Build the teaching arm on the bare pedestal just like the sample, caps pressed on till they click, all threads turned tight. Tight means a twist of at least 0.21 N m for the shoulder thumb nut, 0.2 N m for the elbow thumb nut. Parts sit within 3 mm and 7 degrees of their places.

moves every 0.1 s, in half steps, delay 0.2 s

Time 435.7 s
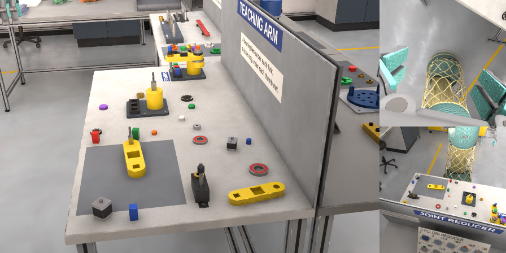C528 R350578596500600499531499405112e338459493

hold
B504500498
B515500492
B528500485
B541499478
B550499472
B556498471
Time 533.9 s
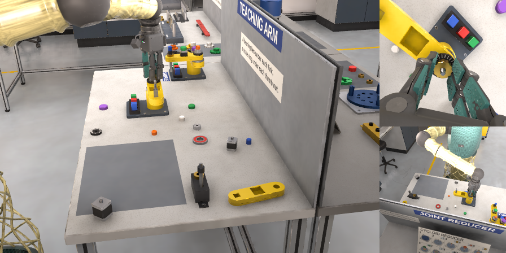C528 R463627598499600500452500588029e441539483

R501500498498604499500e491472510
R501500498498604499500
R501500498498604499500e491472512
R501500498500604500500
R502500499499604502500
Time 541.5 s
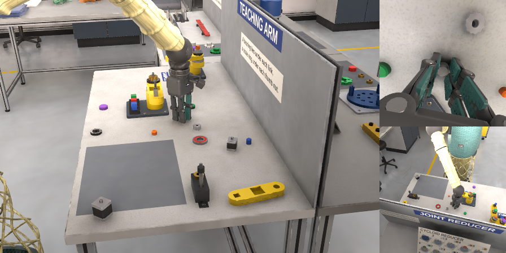C528 R488655574500600499442500419018e432519501

R495412505e478448482
R489396509e473440484
R483394516e470440488
R475400524e468444495
R463410536e465448505
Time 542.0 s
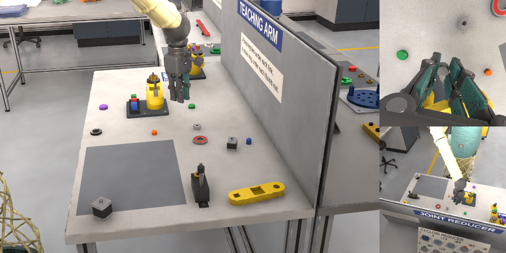C528 R486635575501600500442500419018e428509497

R446428552e466456520
R435450563
R429478570
R430500568
R446516552
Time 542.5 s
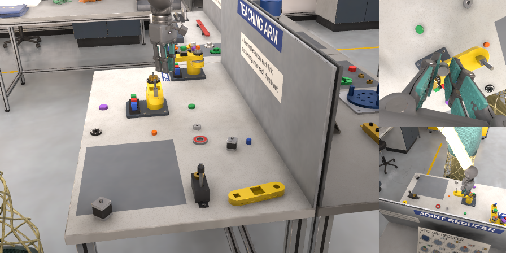C528 R471615590500600499441500419018e416494504

R469520531e498508522
R486514513
hold
hold
hold
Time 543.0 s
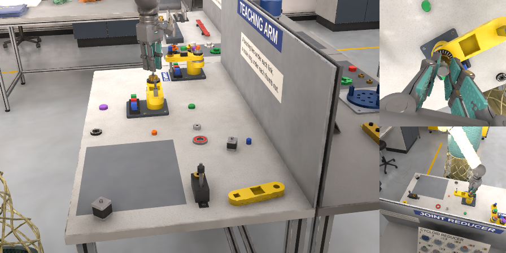C528 R463619598500600499441500419018e414494510

hold
R502504501
R500508500
R500512500
R500512500
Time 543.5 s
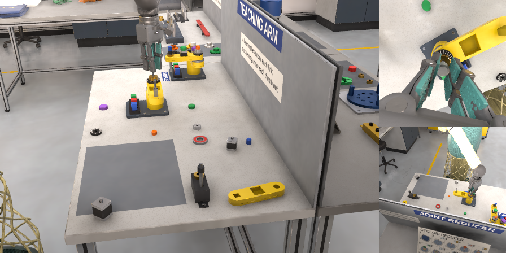C528 R463619598500600499441500419018e414495510

R500510500
R500510500
R500510500
R500514500
R500516500
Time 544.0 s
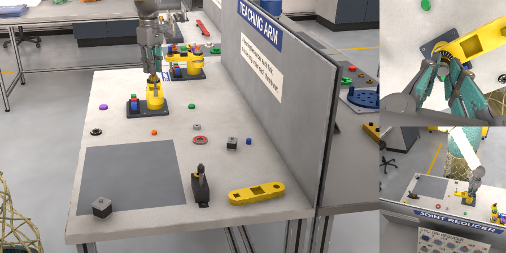C528 R463621598501600499441500419018e415496511

hold
hold
hold
R498498501
R498496501
